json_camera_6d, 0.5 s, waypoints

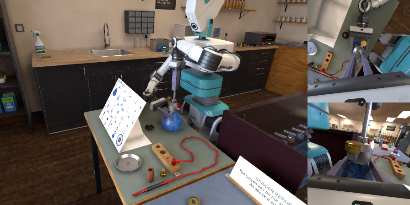R 138 72 1261, 73 43 -54, -67 29 -68, 86. L 126 -88 1203, -4 91 41, 45 -35 82, 23. Base. Camera 687, 3 -91 -42
{"right": {"position": [0.138, 0.072, 1.261], "rotation": [0.136, -0.856, -0.499, -0.674, 0.289, -0.680], "gripper": 0.086}, "left": {"position": [0.126, -0.088, 1.203], "rotation": [-0.890, -0.218, 0.400, 0.454, -0.352, 0.818], "gripper": 0.023}, "base": [0.000, 0.000, 0.000]}

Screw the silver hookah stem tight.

{"right": {"position": [0.138, 0.075, 1.263], "rotation": [0.138, -0.854, -0.502, -0.675, 0.290, -0.679], "gripper": 0.081}, "left": {"position": [0.126, -0.088, 1.203], "rotation": [-0.854, 0.189, -0.484, -0.519, -0.366, 0.773], "gripper": 0.023}, "base": [0.000, 0.000, 0.000]}
